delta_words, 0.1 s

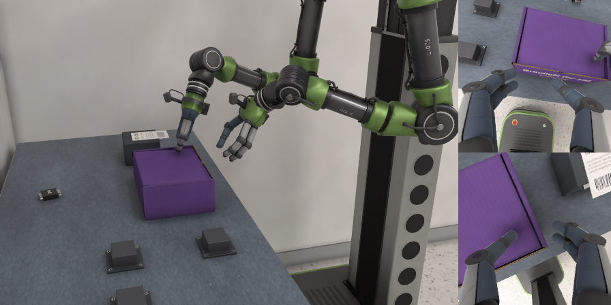R -138 482 1356, -31 94 12, 5 -11 99, 56, tips 0 -37 146, 12 36 147, -12 37 147. L -8 446 1197, -60 78 -17, -34 -5 94, 54, tips 0 36 145, 12 -36 146, -12 -34 147. Base. Camera 594, 0 36 93, 100 0 0

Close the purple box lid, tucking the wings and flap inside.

R left 1 up 20 away 26 tipaway 7 ccw 12 tipleft 4 close 7t500503500i500497500m500497500 L left 21 up 2 near 20 tipaway 3 ccw 1 tipright 6 close 18t500493500i500507500m500507500
